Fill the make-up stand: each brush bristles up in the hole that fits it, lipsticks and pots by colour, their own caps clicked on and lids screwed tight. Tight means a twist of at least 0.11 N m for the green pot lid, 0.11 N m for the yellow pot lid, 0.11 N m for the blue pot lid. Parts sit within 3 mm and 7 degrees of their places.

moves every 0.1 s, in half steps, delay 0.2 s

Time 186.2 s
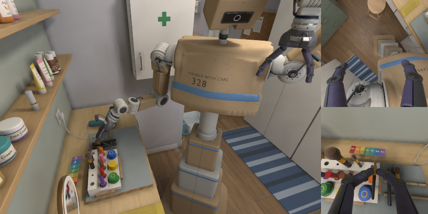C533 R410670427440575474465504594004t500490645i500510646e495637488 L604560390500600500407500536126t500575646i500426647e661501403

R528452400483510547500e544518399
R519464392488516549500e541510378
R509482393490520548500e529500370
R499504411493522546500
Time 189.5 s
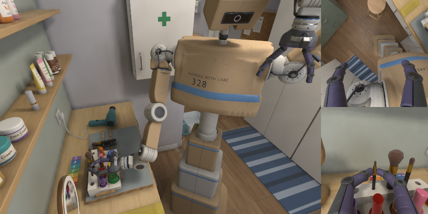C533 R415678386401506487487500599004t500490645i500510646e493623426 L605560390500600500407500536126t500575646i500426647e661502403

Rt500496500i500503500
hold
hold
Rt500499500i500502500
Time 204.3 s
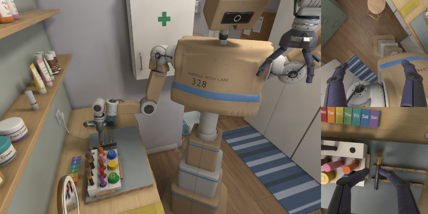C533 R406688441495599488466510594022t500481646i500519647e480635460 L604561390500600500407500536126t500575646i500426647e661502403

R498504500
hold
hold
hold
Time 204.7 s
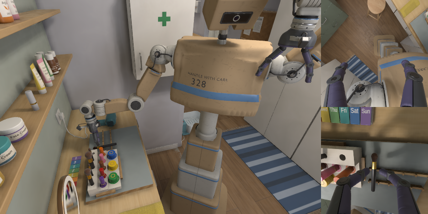C533 R402691443510599488470515594022t500481646i500519647e464628458 L604560390500600500407500536126t500575646i500426647e661502403

hold
hold
R504496499
R506496499
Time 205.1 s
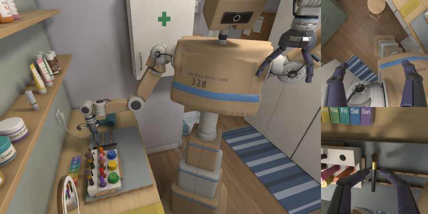C533 R402691442509599488470514594022t500481646i500519647e464628458 L604560390500600500407500536126t500575646i500426647e661502403

hold
hold
hold
R502514500
R504530499
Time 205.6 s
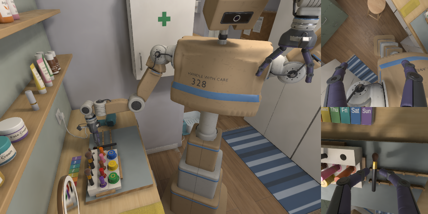C533 R403691442509599488470514594022t500481646i500519647e465629458 L604560390500600500407500536126t500575646i500426647e661502403

R506536497
R506530497
R506518497
hold
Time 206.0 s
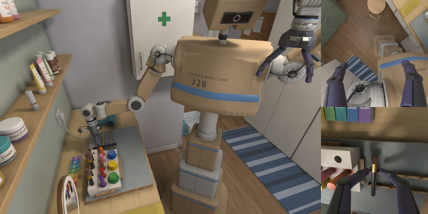C533 R403696442509599488470514594022t500481646i500519647e464628458 L604560390500600500407500536126t500575646i500426647e661502403

hold
Rt500505500i500495500
hold
Rt500505500i500495500
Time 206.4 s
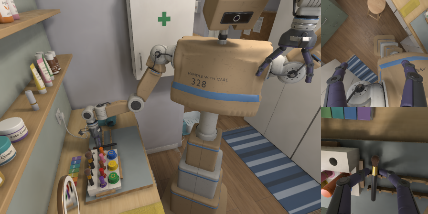C533 R403699441509599488470514594022t500481646i500519647e464628458 L604560390500600500407500536126t500575646i500426647e661502403

Rt500505500i500495500
Rt500504499i500494498
R502498502t500508496i500487494
Rt500512494i500481491
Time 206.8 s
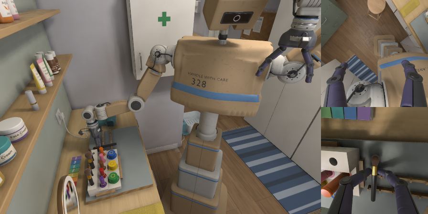C533 R403699441509599488470514594012t500486647i500514647e464628458 L604560390500600500407500536126t500575646i500426647e661502403

hold
Rt500513495i500482492
hold
hold
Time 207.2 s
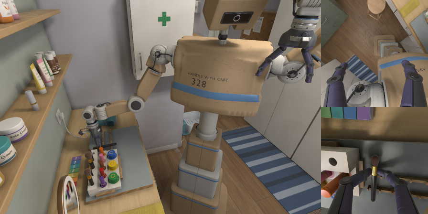C533 R403699441509599488470514594009t500487646i500513646e464628458 L604560390500600500407500536126t500575646i500426647e661502403

R502474502
R502454500500500502500
R497450496502500512500
R490458491502502526500
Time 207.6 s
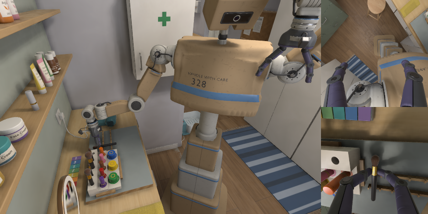C533 R403696441509599488470514594009t500487646i500513646e464629458 L604560390500600500407500536126t500575646i500426647e661502403

R476458480501504542500
R466450465499504555500
R475444460498504563500
R492438461495506568500
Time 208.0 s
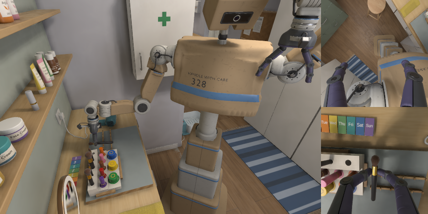C533 R399688438487599489470506595009t500487646i500513646e472632459 L604560390500600500407500536126t500575646i500426647e661502403

R511436466491504568500
R522440474489502567500e545508610
R525448480486500565500
R522454484482496566500
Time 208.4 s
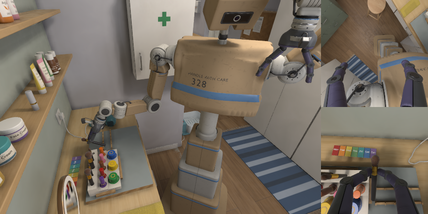C533 R396676431448585488472497596009t500487646i500513646e485638470 L604560390500600500407500536126t500575646i500426647e661502403

R517462483481496566500
R517472479479496566500
R520486476478496560500
R525496478477494555500
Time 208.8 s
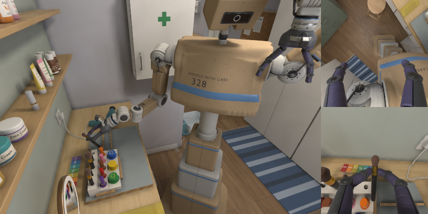C533 R400665426414546478473496596009t500487646i500513646e494637485 L604560390500600500407500536126t500575646i500426647e661502403

R518502487481494544500
R509504494487496531500
R504502497493498517500
R502500500
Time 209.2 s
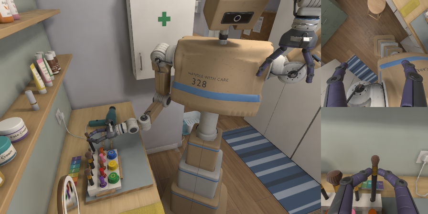C533 R403664422405510471470500595009t500487646i500513646e501638484 L605561390500600500407500536126t500575646i500426647e661502403

hold
R501498504
hold
hold
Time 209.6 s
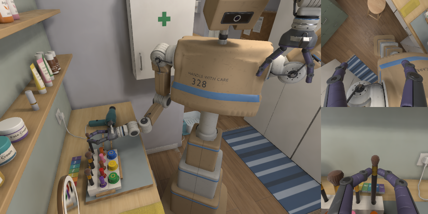C533 R404664421405505470470500595009t500487646i500513646e501638482 L604560390500600500407500536126t500575646i500426647e661502403

hold
R498498502
hold
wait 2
R501504504
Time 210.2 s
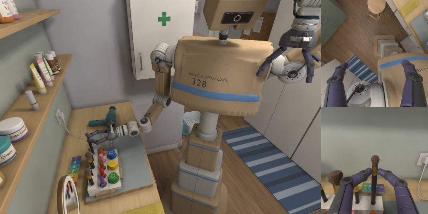C533 R403664421405505470470500595009t500487646i500513646e501638483 L604561390500600500407500536126t500575646i500426647e661502403

R498514502
R498524502
R500534502
R500538502
R500540502
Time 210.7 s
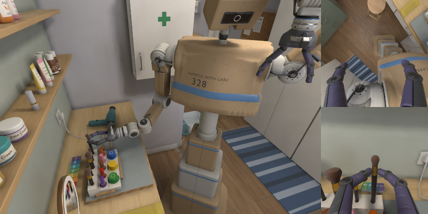C533 R403666421405505470470500595009t500487646i500513646e501638481 L604561390500600500407500536126t500575646i500426647e661502403

R500538502
R502534502
R500520502
hold
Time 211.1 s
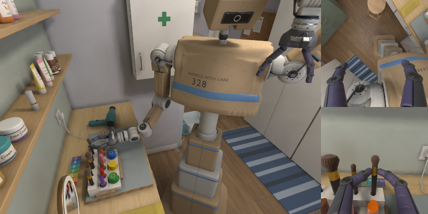C533 R403676422405505470470500595009t500487646i500513646e500639477 L604560390500600500407500536126t500575646i500426647e661502403

R500498502
hold
Rt500509496i500486495
Rt500503499i500495499
Rt500499500i500501500
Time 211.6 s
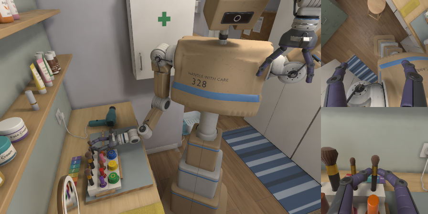C533 R403679422405505470470500595009t500487646i500513646e499639475 L605560390500600500407500536126t500575646i500426647e661502403

Rt500497500i500503500
Rt500496500i500504500
hold
Rt500497500i500502500
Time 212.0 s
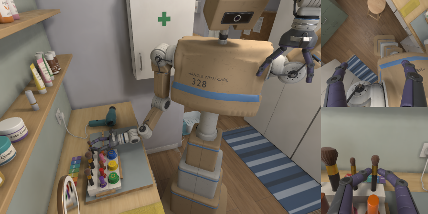C533 R403679422405505470470500595013t500485646i500515647e499639475 L604561390500600500407500536126t500575646i500426647e661502403

hold
hold
hold
R502496502
